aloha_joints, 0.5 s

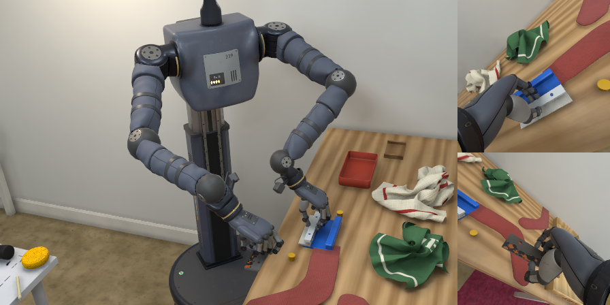R joints 63 24 -56 51 79 -54 -34, 720 -159 143, 5 5 -100, 69 72 8, 20, tips 16 22 107, 17 70 109, 6 45 63, -10 43 56, -22 42 51. L joints 79 13 -118 84 -129 81 -47, 547 95 36, -2 -2 -100, -69 -73 3, 15, tips 15 -31 124, 24 -61 125, 7 -61 125, -10 -42 56, -22 -41 51. Torso joints 770. Camera 1695 -594 1025, -82 31 -48, 39 92 -7
[1.372, 0.235, -2.058, 1.472, -2.250, 1.421, -0.818, 0.16, 0.015, -0.031, 0.124, 0.024, -0.061, 0.125, 0.007, -0.061, 0.125, -0.010, -0.042, 0.056, -0.022, -0.041, 0.051, 1.098, 0.415, -0.979, 0.889, 1.371, -0.942, -0.585, 0.21, 0.016, 0.022, 0.107, 0.017, 0.070, 0.109, 0.006, 0.045, 0.063, -0.010, 0.043, 0.056, -0.022, 0.042, 0.051, 0.770]

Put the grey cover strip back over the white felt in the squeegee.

[1.358, 0.227, -2.063, 1.452, -2.258, 1.410, -0.816, 0.18, 0.015, -0.029, 0.125, 0.024, -0.063, 0.126, 0.006, -0.063, 0.125, -0.010, -0.042, 0.057, -0.021, -0.041, 0.051, 1.098, 0.415, -0.979, 0.889, 1.371, -0.942, -0.585, 0.06, 0.016, 0.025, 0.105, 0.018, 0.064, 0.107, 0.006, 0.045, 0.063, -0.011, 0.044, 0.055, -0.022, 0.042, 0.051, 0.770]
